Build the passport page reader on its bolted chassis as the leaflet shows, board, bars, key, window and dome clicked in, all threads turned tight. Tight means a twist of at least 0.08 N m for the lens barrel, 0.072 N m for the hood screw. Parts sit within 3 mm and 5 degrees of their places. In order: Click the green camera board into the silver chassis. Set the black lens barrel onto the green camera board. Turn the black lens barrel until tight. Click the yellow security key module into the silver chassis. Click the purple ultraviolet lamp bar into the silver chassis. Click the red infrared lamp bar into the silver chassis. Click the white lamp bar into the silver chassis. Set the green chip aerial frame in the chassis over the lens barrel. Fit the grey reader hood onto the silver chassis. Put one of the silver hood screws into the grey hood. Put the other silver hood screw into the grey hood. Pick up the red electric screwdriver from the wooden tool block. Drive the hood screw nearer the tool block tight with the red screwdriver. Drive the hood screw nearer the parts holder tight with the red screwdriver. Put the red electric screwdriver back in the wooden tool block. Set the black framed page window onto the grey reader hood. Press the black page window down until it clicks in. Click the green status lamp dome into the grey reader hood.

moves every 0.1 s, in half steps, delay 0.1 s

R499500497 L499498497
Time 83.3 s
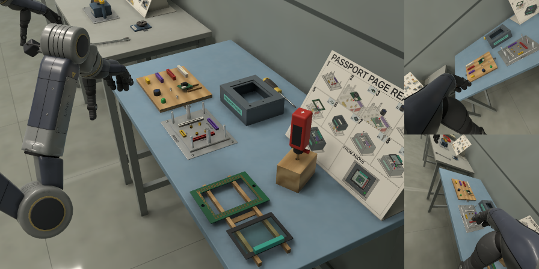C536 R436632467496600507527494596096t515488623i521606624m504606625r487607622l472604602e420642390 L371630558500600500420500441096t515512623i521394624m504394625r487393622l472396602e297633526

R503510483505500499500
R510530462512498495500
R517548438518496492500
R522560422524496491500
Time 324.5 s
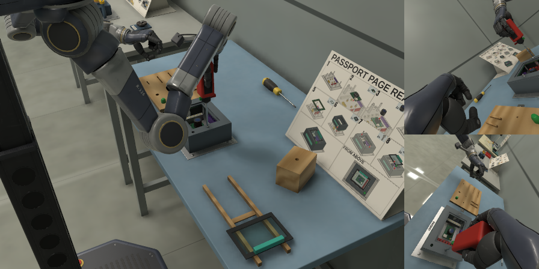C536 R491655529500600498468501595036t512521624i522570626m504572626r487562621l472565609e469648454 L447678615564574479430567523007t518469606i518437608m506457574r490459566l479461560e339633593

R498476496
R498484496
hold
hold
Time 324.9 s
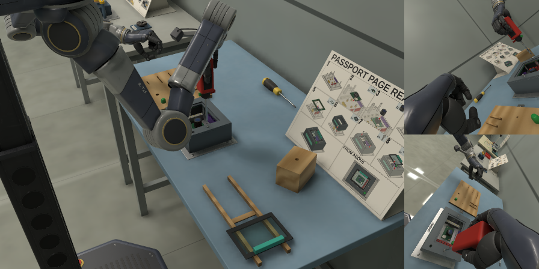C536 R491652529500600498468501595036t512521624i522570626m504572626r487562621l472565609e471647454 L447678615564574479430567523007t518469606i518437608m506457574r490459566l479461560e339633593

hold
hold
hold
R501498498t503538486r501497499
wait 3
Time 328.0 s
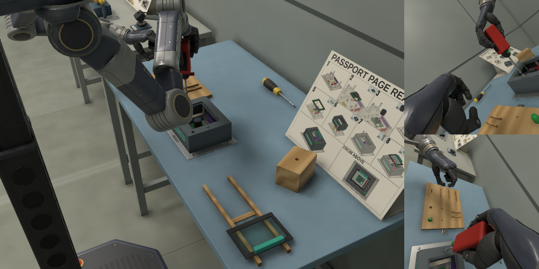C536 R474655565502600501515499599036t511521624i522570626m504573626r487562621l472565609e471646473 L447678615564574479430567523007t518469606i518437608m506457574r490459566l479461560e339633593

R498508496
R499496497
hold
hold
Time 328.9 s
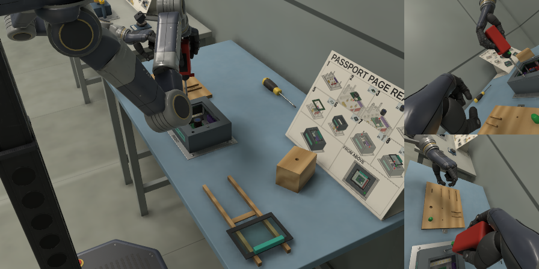C536 R474656565502600501515499599036t510521624i522570626m504573626r487562621l472565609e470646473 L447678615564574479430567523007t518469606i518437608m506457574r490459566l479461560e339633593

R500508496t505538486r501495498
R499512497
R498514496
hold
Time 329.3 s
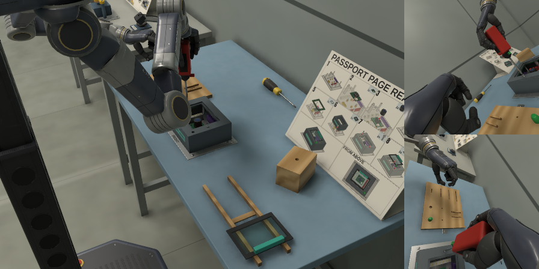C536 R474656565502600502515498599036t510521624i522570626m504573626r487562621l472565609e470647473 L447677615564574479430567523007t518469606i518437608m506457574r490459566l479461560e339633593

hold
hold
R499514497
hold
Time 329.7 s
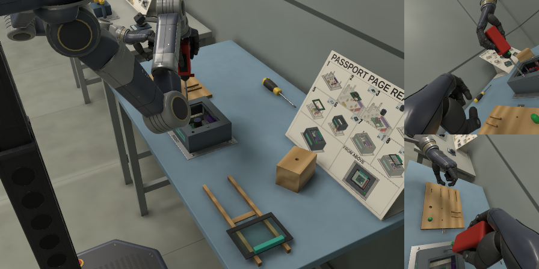C536 R474656565502600502515498599036t510520624i522570626m504572626r487562621l472565609e470647473 L447678615564574479430567523007t518469606i518437608m506457574r490459566l479461560e339633593

R499512495
hold
hold
hold
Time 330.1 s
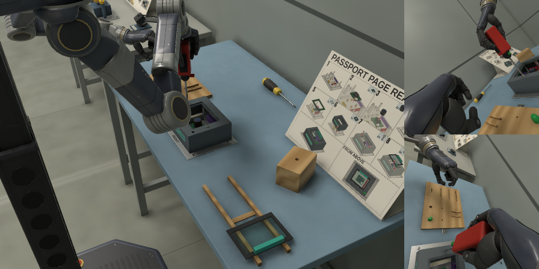C536 R474656565502600501515498599036t510520624i522570626m504572626r487562621l472565609e470647473 L447678615564574479430567523007t518469606i518437608m506457574r490459566l479461560e339633593

hold
hold
R499512497
hold
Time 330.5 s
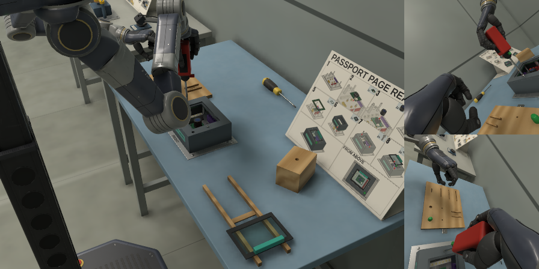C536 R474657565502600501515498599036t510520624i522570626m504572626r487562621l472565609e470647473 L447678615564574479430567523007t518469606i518437608m506457574r490459566l479461560e339633593

R498512496
hold
R499512495
hold
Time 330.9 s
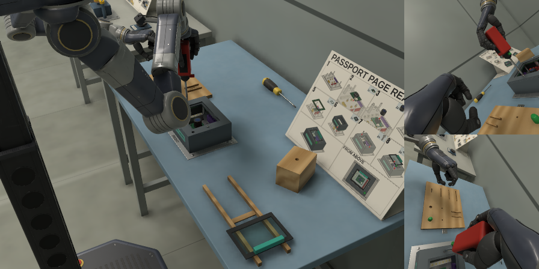C536 R474657565502600501515498599036t510520624i522570626m504572626r487562621l472565609e470647473 L447678615564574479430567523007t518469606i518437608m506457574r490459566l479461560e339633593

R500512496499502502500
hold
R498512496
hold
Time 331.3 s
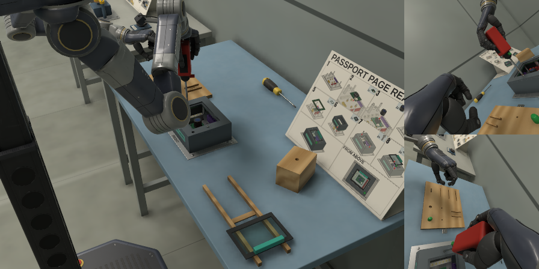C536 R474657565502600501515498599036t510520624i522570626m504572626r487562621l472565609e470647473 L447678615564574479430567523007t518469606i518437608m506457574r490459566l479461560e339633593

R498512496
hold
Rt506539487
R498514496
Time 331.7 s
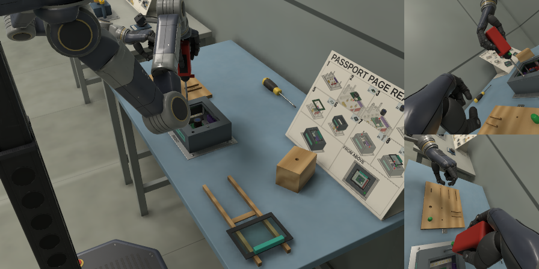C536 R474657565502600501515498599036t510520624i522570626m504572626r487562621l472565609e469647473 L447678615564574479430567523007t518469606i518437608m506457574r490459566l479461560e339633593

hold
R499512495
hold
hold
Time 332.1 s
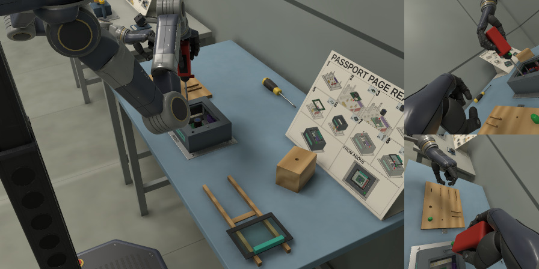C536 R474657565502600501515498599036t511520624i522570626m504572626r487561620l472565609e469647472 L447678615564574479430567523007t518469606i518437608m506457574r490459566l479461560e339633593

hold
R500512496t510539486i498480493m500486496
Rt513540486i498481494
Rt516540486i498482494
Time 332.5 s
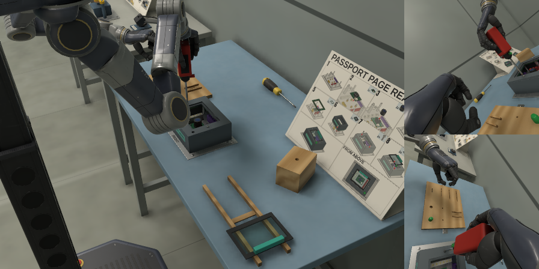C536 R473657565502600502514498599035t503520623i522567625m506572626r487563621l472565609e469647472 L447678615564574479430567523007t518469606i518437608m506457574r490459566l479461560e339633593

R502514497
Rt520540487i498484495
Rt523541486
Rt524541486m498486496r501493497
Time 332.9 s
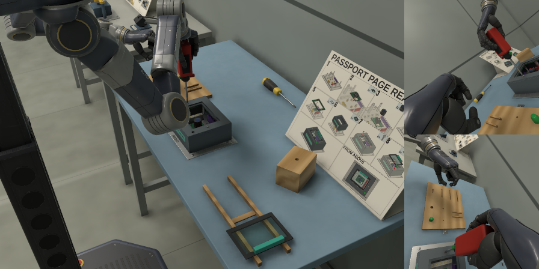C536 R473657565502600502513498599034t500520622i522565625m507572626r487564621l472565609e469647472 L447677615564574479430567523007t518469606i518437608m506457574r490459566l479461560e339633593

Rt525541486
Rt526541486
Rt527542485r501494498
hold
Rt528542485
hold
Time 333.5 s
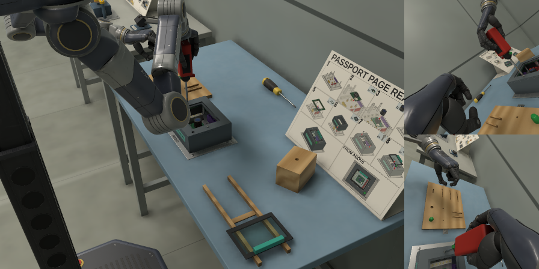C536 R473657565502600502512498599035t502519623i522566625m507573626r487564621l472565609e469647472 L447678615564574479430567523007t518469606i518437608m506457574r490459566l479461560e339633593

R501514494499494502500
R500514493499480502500
R500512493499472502500
R499512495499470502500t524542484i498482494m498485496
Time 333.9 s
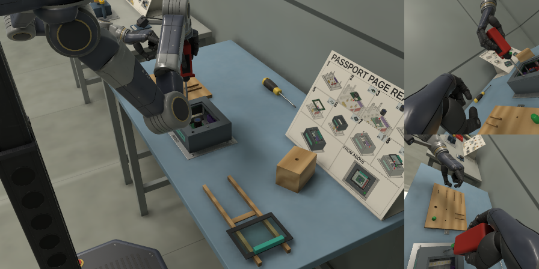C536 R474657565502600502497498600036t508520624i522568626m506573626r487562620l472565609e471646472 L447678615564574479430567523007t518469606i518437608m506457574r490459566l479461560e339633593

R496510495499476502500
R496508495497484501500t520541484i498479493
R495504497500492500500
R495498497
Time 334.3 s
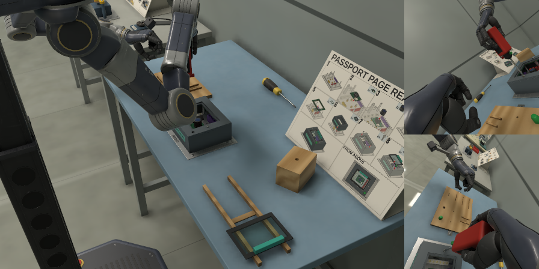C536 R474657565501600502481498598036t515520624i521570626m504572626r487560620l472565609e474644472 L448678615564574479429567523007t518469606i518437608m506457574r490459566l479461560e339633593

R496486495t515540485i499477493m500487496
R496474495500504500500t514541484m500486495
R495472497
Rt504538486m500485494r501499500
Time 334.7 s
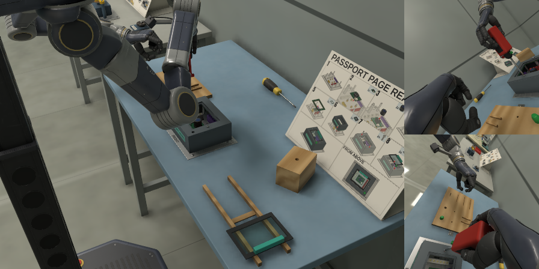C536 R474657564501600501481500598036t515520624i521571626m504573627r487560620l472565609e474644473 L448678616563574479429567523007t518469606i518437608m506457574r490459566l479461560e339633593

Rt504537487i499477493
Rt504536488i499478493m500486495
Rt504534488r500500501
R502508497497502501500t503535488
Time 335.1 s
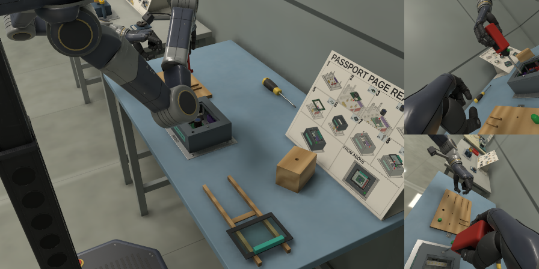C536 R473653564502600503482498598036t515521624i521571626m504572626r487559620l472565609e475643473 L447677615564574479430567523007t518469606i518437608m506457574r490459566l479461560e339632593

R505514499497504501500t503537487i499477492m500486495
R503512499500506500500t503538486i499476492r500503501
R499504497500508500500
R498498496500508500500
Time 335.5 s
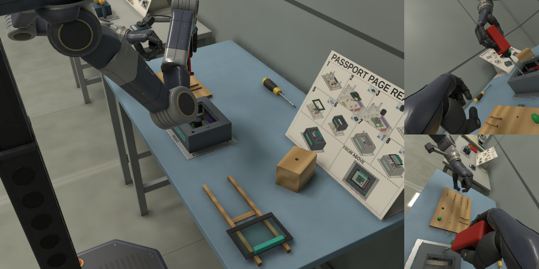C536 R474655565501600502486499599036t514521624i521571626m504572626r487560621l472565609e474644473 L448678616563574479429567523007t518469606i518437608m506457574r490459566l479461560e339633593

R498498496500508500500t503538486r501501500
R498498496500506500500
Rr501499500
hold
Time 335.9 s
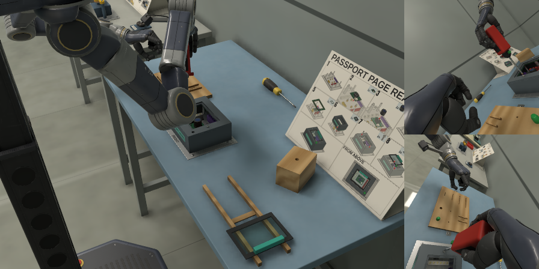C536 R474655565501600501491499600036t514521624i521571626m504572626r487560620l472565609e473645473 L447678615564574479430567523007t518469606i518437608m506457574r490459566l479461560e339633593

hold
R498494496
R498488496
R499480497
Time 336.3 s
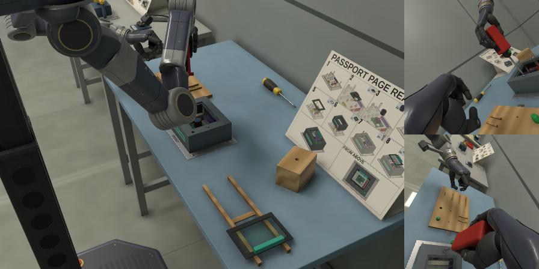C536 R474655565501600501490499600036t514521624i521571626m504572626r487559620l472565609e473644473 L447678615564574479430567523007t518469606i518437608m506457574r490459566l479461560e339633593

R499476497
hold
hold
R498496496
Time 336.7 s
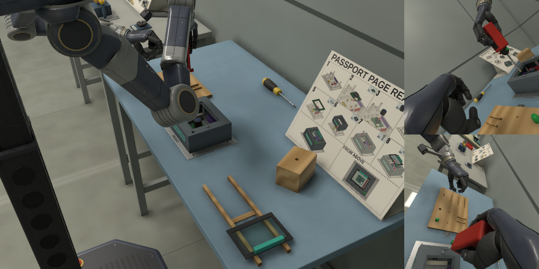C536 R474652565501600501491499600036t514521624i521571626m504572626r487559620l472565609e475643474 L447678615564574479430567523007t518469606i518437608m506457574r490459566l479461560e339633593

hold
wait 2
R521496475500506500500
R543494453500512500500t502538486r500501500
R560492436501516498500
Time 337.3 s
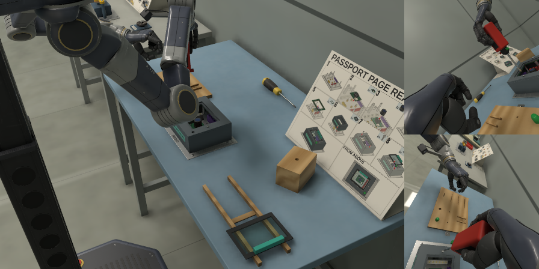C536 R477652562501600501494499600036t514521624i521571626m504572626r487559620l472565609e474644471 L447678616564574479430567523007t518469606i518437608m506457574r490459566l479461560e339633593

R570490427501520498500e496508451
R575490423500522500500r501498500
R575492423500520500500
R572492424500520500500
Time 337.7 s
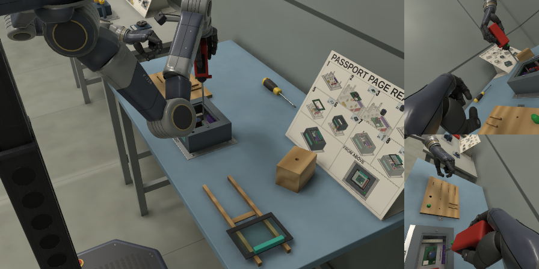C536 R492650547502600502508498600036t513521624i521571626m504573626r487560620l472565609e472646461 L447678615564574479429567523007t518469606i518437608m506457574r490459566l479461560e339633593

R572490424500520500500r501500500
R572490424498520499500
R574492425498522499500
R574490425500522500500r501498500
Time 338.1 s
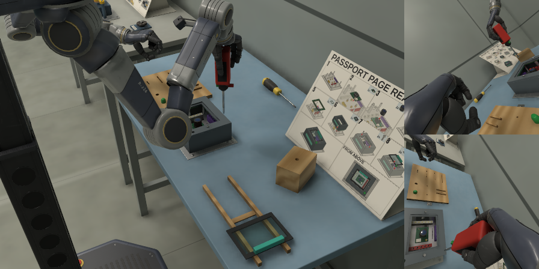C536 R509649531502600501523498597036t513521624i521571626m504573626r487560620l472565609e471647454 L447678615564574479430567523007t518469606i518437608m506457574r490459566l479461560e339633593

R574490425501520498500
R574490425499520497500e511488469
R572492424498522499500r501500500
R572490424500520500500
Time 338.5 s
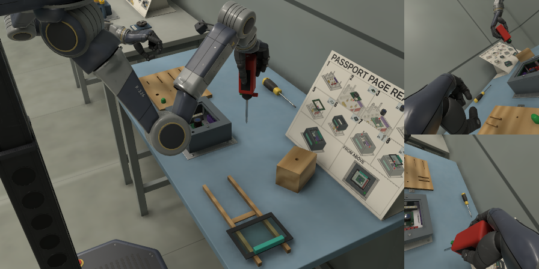C536 R525648515503600501539498592036t513521624i521571626m504573626r487560621l472565609e473645448 L448678615564574479430567523007t518469606i518437608m506457574r490459566l479461560e339633593

R574490425500520500500
R574490425499522497500r500499499
R571492425499522497500
R571498425500520500500r501497499
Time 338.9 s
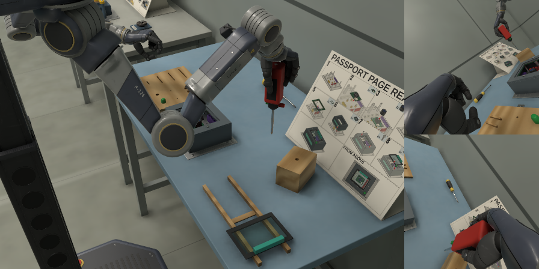C536 R542646499503600501553498585036t513521624i521571626m504573626r487560620l472565609e476641444 L448678615564574479429567523007t518469606i518437608m506457574r490459566l479461560e339633593

R565506431500518500500
R543524453499512497500
R517536478499506497500
R501526494
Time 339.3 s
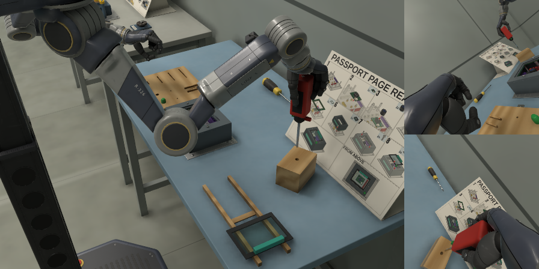C536 R554650486503600500562498578036t513521624i521571626m504572626r487560620l472565609e476640442 L448678615563574479429567523007t518469606i518437608m506457574r490459566l479461560e339633593

R497506501
R497498501
hold
hold
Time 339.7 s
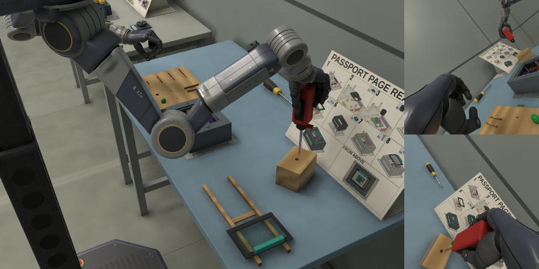C536 R554653486503600500562498578036t513521624i521571626m504572626r487560620l472565609e476641442 L448678615564574479429567523007t518469606i518437608m506457574r490459566l479461560e339633593

hold
R497496501
hold
R496494500
hold
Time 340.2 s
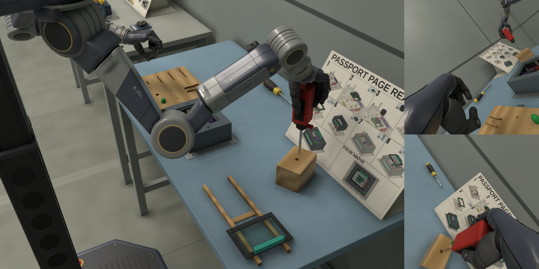C536 R554653487503600500562498578036t513521624i521571626m504572626r487560620l472565609e476641442 L448678615564574479429567523007t518469606i518437608m506457574r490459566l479461560e339633593

hold
R498498499
R496498500500502500500
R493500500502504501500
R493502500502504501500
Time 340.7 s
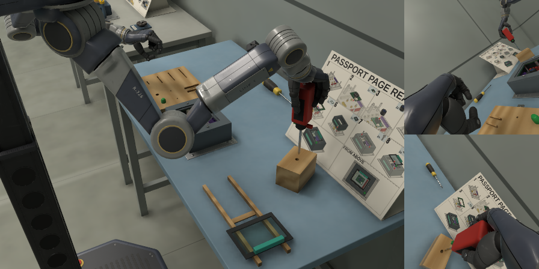C536 R553653487503600501563498577036t513521624i521571626m504572626r487560620l472565609e475641442 L448678615563574479429567523007t518469606i518437608m506457574r490459566l479461560e339633593

hold
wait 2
R497498498
R497502498
R498504499e497502494
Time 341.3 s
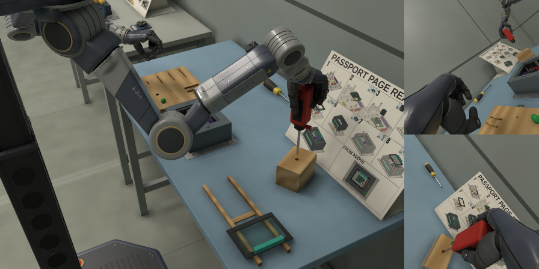C536 R553654487503600501564498577036t513521624i521571626m504572626r487560620l472565609e475642443 L448678615564574479429567523007t518469606i518437608m506457574r490459566l479461560e339633593

R498506499500502500500
R497506498
R497506498
R498506499
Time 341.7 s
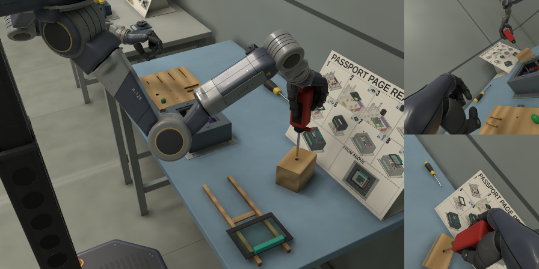C536 R553656487503600501565498576036t513521624i521571626m504572626r487560620l472565609e474642442 L448678615564574479429567523007t518469606i518437608m506457574r490459566l479461560e339633593

R498506499
R498504499
R497504498
R497502498
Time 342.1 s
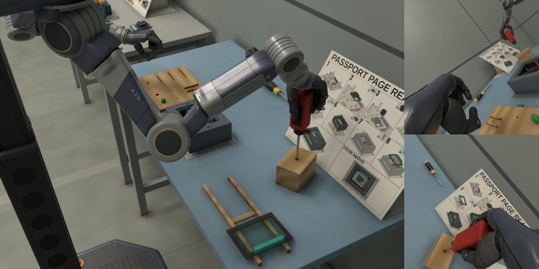C536 R553657487503600501565498576036t513521624i521571626m504572626r487560620l472565609e473643442 L448678615564574479429567523007t518469606i518437608m506457574r490459566l479461560e339633593

hold
hold
R498512499
R498528499
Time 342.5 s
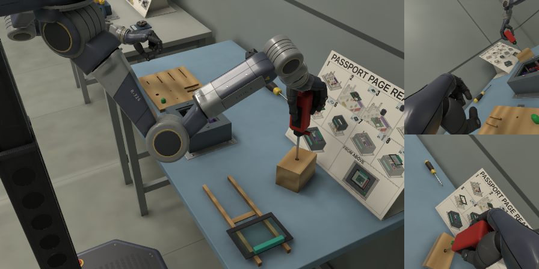C536 R553659487503600501565498576036t513521624i521571626m504572626r487560620l472565609e472644442 L448678615564574479429567523007t518469606i518437608m506457574r490459566l479461560e339633593

R498538499
R498538499
R498534499
R497528498
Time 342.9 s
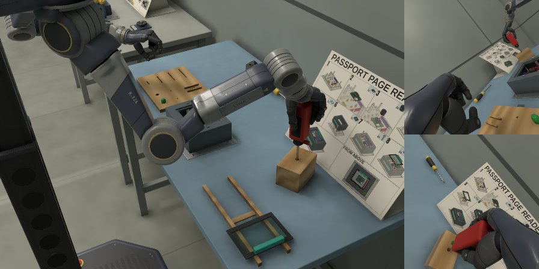C536 R553668487503600501565498576036t513521624i521571626m504572626r487559620l472565609e469646444 L448678615563574479429567523007t518469606i518437608m506457574r490459566l479461560e339633593

R497514498
hold
hold
R498498499
R498500499
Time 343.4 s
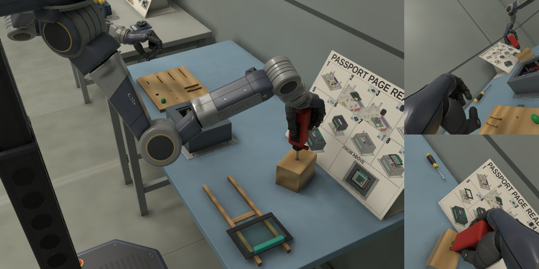C536 R553670487503600501565498576036t513521624i521571626m504572626r487559620l472565609e468647444 L448678615564574479429567523007t518469606i518437608m506457574r490459566l479461560e339633593

R498504499
R498506499
R498506499
R498506499
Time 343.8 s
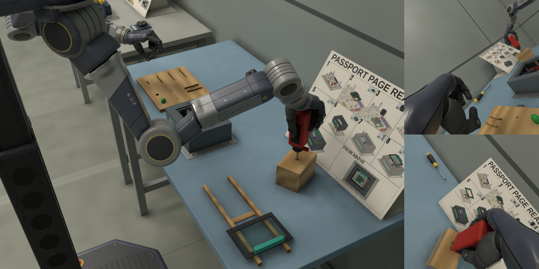C536 R553672487503600501565498576036t513521624i521571626m504572626r487559620l472565609e468647444 L448678615564574479429567523007t518469606i518437608m506457574r490459566l479461560e339633593

R496506500
hold
R498498499
hold
